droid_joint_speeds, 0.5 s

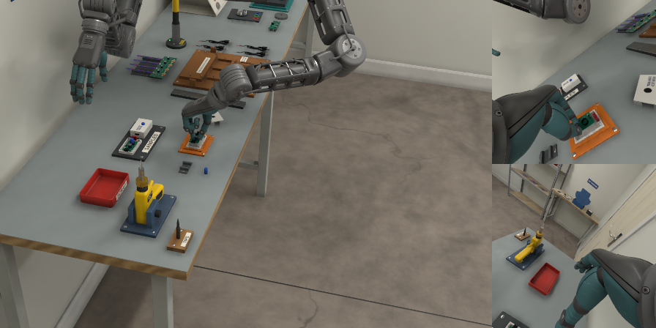R joints 35 5 -11 103 4 -100 12, 609 -184 1038, 0 0 -100, 100 0 0, 96, tips 15 -12 123, 21 106 124, 4 106 125, -13 107 122. L joints 39 34 -59 98 75 -63 -45, 452 35 844, 1 -3 -100, 1 100 -3, 0, tips 15 -36 125, 16 -57 127, 6 -45 65, -10 -42 57. Torso joints 378. Base. Camera 1992 475 1869, -80 -15 -57, -22 98 4

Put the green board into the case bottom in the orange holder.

[0.00, 0.00, 0.00, 0.00, 0.00, 0.00, 0.00, 0.00, 0.000, 0.000, 0.000, 0.000, 0.000, 0.000, 0.000, 0.000, 0.000, 0.000, 0.000, 0.000, -0.04, 0.00, 0.01, -0.04, 0.06, 0.04, -0.13, 1.00, 0.000, 0.000, 0.000, 0.000, 0.000, 0.000, 0.000, 0.000, 0.000, 0.000, 0.000, 0.000, 0.000, 0.000, 0.000, 0.000]
